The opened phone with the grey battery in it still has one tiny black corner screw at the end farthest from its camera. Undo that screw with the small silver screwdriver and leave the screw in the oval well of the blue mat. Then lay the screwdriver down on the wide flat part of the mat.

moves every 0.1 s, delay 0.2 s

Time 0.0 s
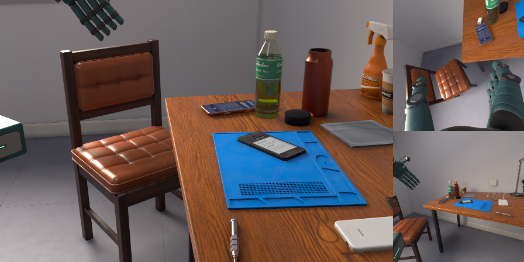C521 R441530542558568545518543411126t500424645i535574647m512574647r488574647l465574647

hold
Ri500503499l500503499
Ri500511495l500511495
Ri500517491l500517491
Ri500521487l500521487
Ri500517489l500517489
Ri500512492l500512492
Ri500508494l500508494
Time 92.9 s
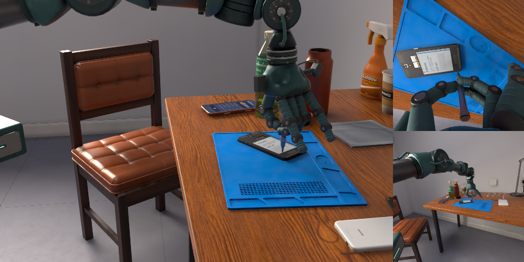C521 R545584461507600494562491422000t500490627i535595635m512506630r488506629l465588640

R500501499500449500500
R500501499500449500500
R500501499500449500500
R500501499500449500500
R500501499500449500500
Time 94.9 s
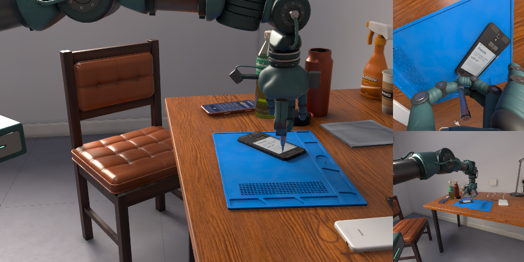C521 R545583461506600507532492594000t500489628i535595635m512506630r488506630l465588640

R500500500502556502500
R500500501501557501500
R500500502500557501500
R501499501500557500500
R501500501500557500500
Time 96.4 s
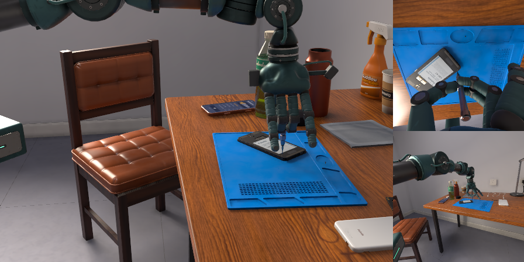C521 R545583461505600494495494400000t500489628i535595635m512506630r488506630l465588640

hold
hold
hold
R500501500500500500500
R500502500
R500503500
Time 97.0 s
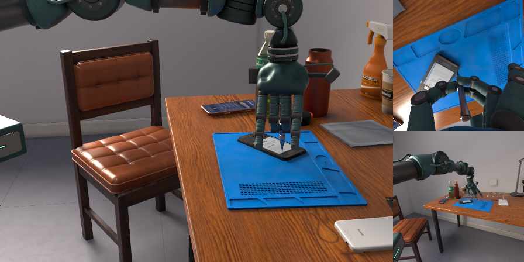C521 R545583461505600494470496405000t500489628i535595635m512506630r488506630l465588640

R500503500
R500503500
R500502500500498500500
R500502500499489501500
R501502500498478501500
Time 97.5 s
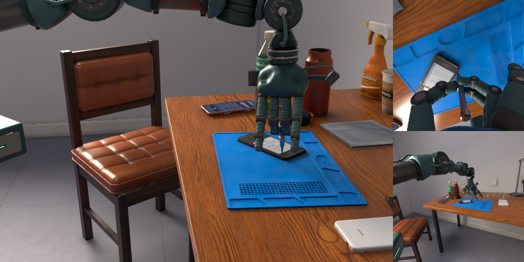C521 R545584461505600494470496405000t500490627i535595635m512506630r488506630l465588640

R501502501498465502500
R501501500498456502500
R500501500498451502500
R500501500498449502500
R500501500498450502500
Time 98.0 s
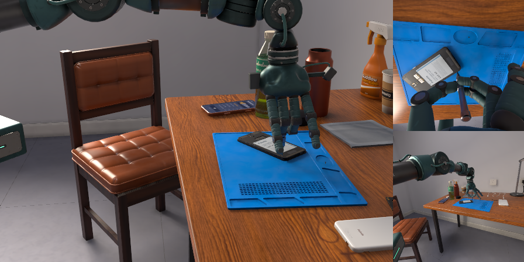C521 R545584461505600494521493403000t500489627i535595635m512506630r488506630l465588640

R501502500498449501500
R500502499499449501500
R500501499500450501500
R500501499500450501500
R500501499500450501500i500506496l500503498
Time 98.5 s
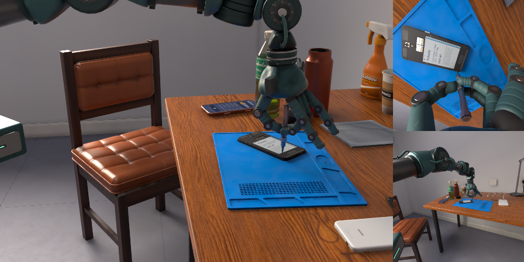C521 R545584461507600496588492454000t500490627i535595635m512506630r488506630l465588640

R500501499500449500500
R500501499500450500500i500506495
R500501500500450499500
R500501499500449499500r500498499
R500501499499449499500i500502498
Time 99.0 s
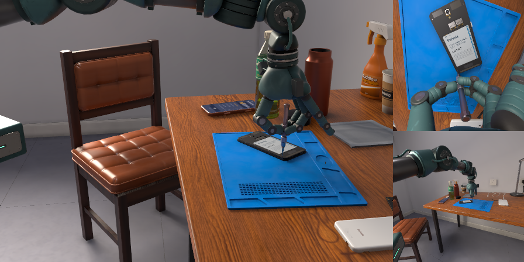C521 R545584461507600502592492538000t500490627i535601630m512506630r488506630l465589640

R500502499499450499500
R499502501498450498500
R499501499498452498500
R499501501498458498500
R500501500498467499500
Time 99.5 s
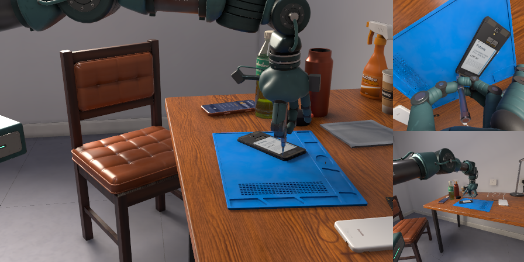C521 R545584461506600506530492595000t500490627i535603628m512506630r488506629l465589640

R499501501499481499500
R500500501
R500498500500499500500
R500497500500502501500
R500496500501513501500
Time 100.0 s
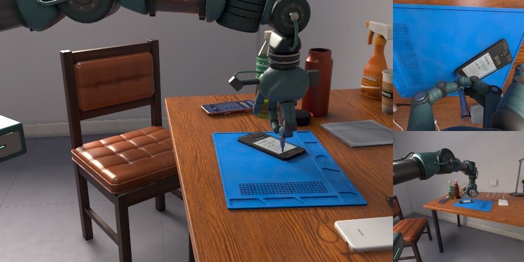C521 R545584461505600506492494599000t500490627i535604628m512506630r488506629l465589640

R501497499501526501500
R501498500502540502500
R501499500503550502500
R501499500502555502500
R500499500502556502500
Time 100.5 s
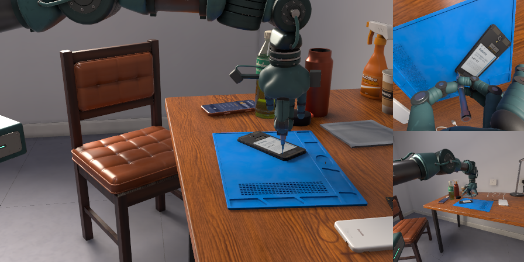C521 R545583461505600506531492595000t500490627i535604628m512506630r488506630l465589640

R500500501501555502500
R500500500501556501500
R500500503500556500500
R500500501500556500500
R500499502500555500500
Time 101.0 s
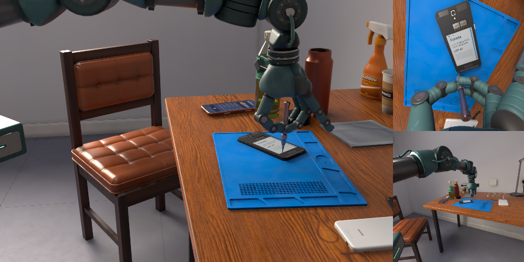C521 R545583461507600503596492528000t500490627i535604628m512506630r488506630l465589640

R501500501500555500500
R500500501500556499500
R500501501500556499500
R499499500501555498500
R500500501502556498500
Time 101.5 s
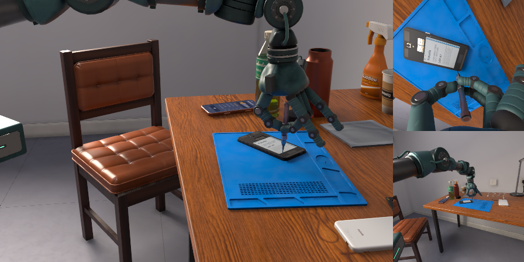C521 R545583461507600496578492438000t500490627i535604628m512506630r488506630l465589640

R499500499502555498500
R499501500502554498500
R499500499502546498500
R500500500502536498500
R500500500501520499500
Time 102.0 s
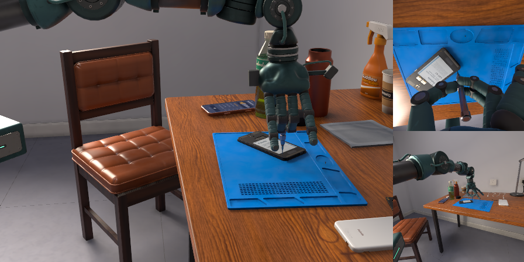C521 R545583461505600493495494400000t500490627i535604628m512506630r488506630l465589640

R500499500501508500500
hold
R499501500500500500500
hold
R500500500
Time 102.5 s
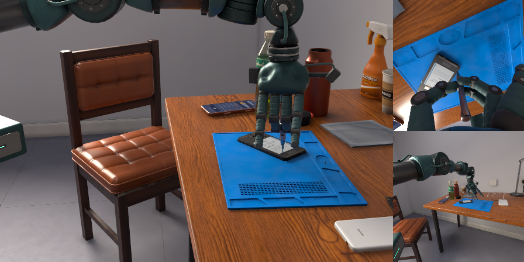C521 R545582461504600494470496405000t500490627i535604628m512506630r488506630l465589640

hold
hold
hold
R499501500
R499502501
R500502501499500500500
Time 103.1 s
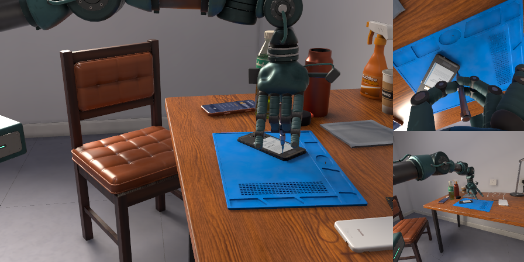C521 R545583461505600494470496405000t500490627i535604628m512506630r488506630l465589640

R501503501
R500503500
R500503499500499500500
R500501500499489501500
R500501501499478501500
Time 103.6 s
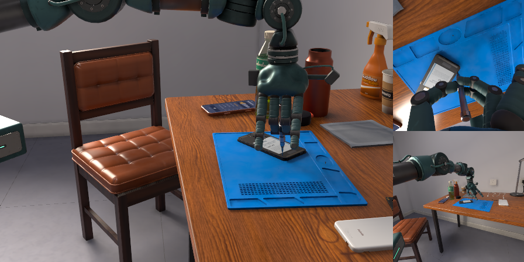C521 R545584461505600493470495405000t500490627i535604628m512506630r488506630l465589640

R500502501498465502500
R500501499497456502500
R501501500497451503500
R500501500498450502500
R501501500499449502500
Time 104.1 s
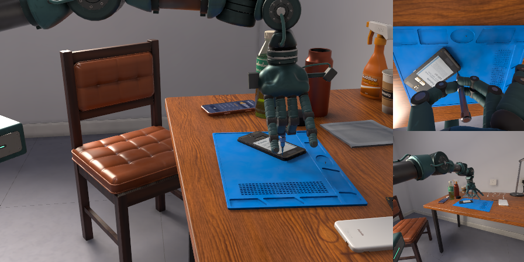C521 R545584461506600493513492401000t500490627i535604628m512506630r488506629l465589640

R500501499499449501500
R500501499499450501500
R500501498500450501500
R500501498500450501500
R500501498500449500500
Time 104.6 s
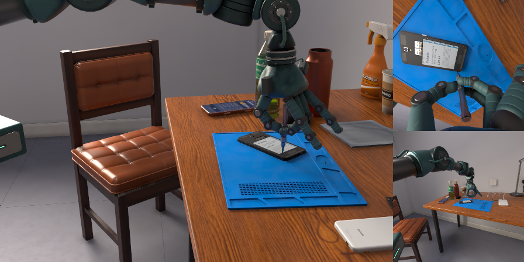C521 R545584461508600496584491447000t500490627i535604628m512506630r488506629l465589640

R500501499500449500500
R501501498500449500500
R500501499500450500500
R500501499500450499500
R500501499499450499500
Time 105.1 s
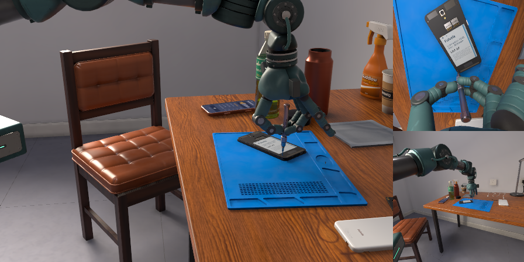C521 R545584461508600502595491530000t500490627i535604628m512506630r488506630l465589640

R500501499499450498500
R500501500498450498500
R499501500498451498500
R500501501497458498500
R499501500498468499500
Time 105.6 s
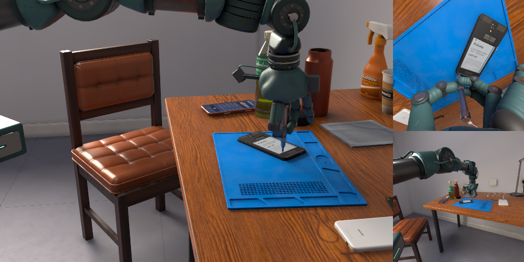C521 R545584460506600507538491592000t500490627i535604628m512506630r488506630l465589640

R499501501499481499500
R500500499
R500498500500499500500
R500497500500502500500
R501496500500513501500
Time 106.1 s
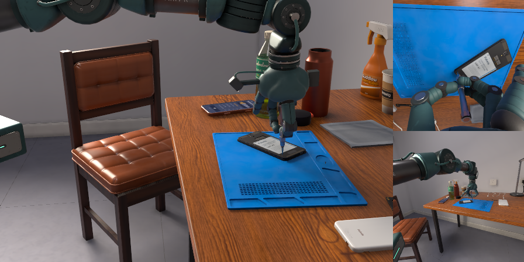C521 R545584461505600507491493599000t500490627i535604628m512506630r488506630l465589640

R501496500501526501500
R501498499503540502500
R500499500503549502500
R500500499503554503500
R500499501502555502500
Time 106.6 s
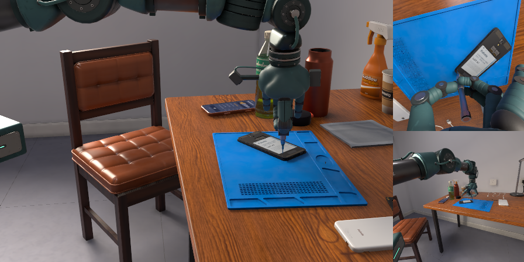C521 R545582461506600507523492597000t500490627i535604628m512506630r488506630l465589640

R500500500501556501500
R500500502501556501500
R500500502500556501500
R500500501500556501500
R500500503500556500500
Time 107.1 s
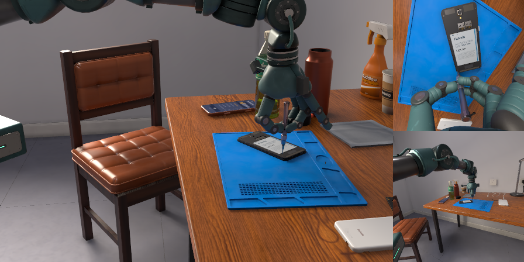C521 R545583461508600504592491538000t500490627i535604628m512506630r488506630l465589640

R500500501500556499500
R500500502500555499500
R500500501500555499500
R500500501501556499500
R500500501501556498500
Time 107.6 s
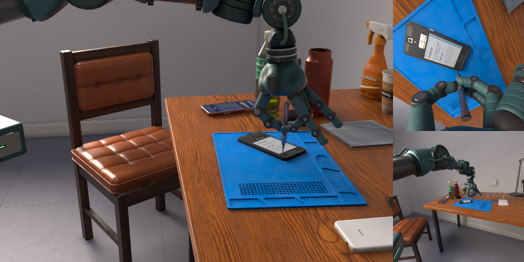C521 R545582461508600496583491446000t500490627i535604628m512506630r488506630l465589640

R499500500502556498500
R499501501503554498500
R499500500503546498500
R500500500502536498500
R499500500501520499500
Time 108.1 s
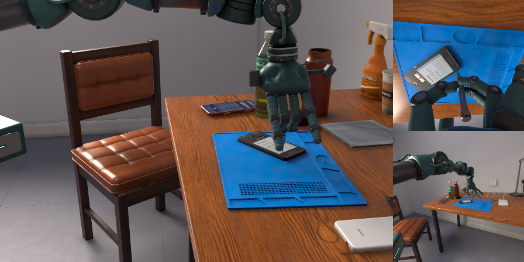C521 R545583461505600493503493400000t500490627i535604628m512506630r488506630l465589640

R499500500500508500500
hold
hold
hold
R500501500
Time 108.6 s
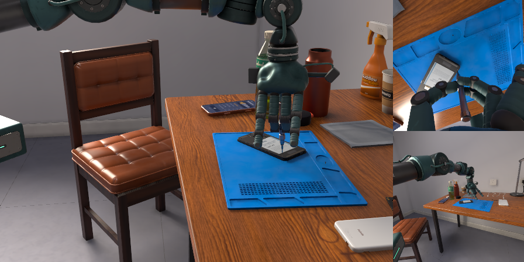C521 R545583462504600493470495405000t500490627i535604628m512506630r488506630l465589640

R500503500
R500503499
R500503499
R500503500
R500503501500499500500
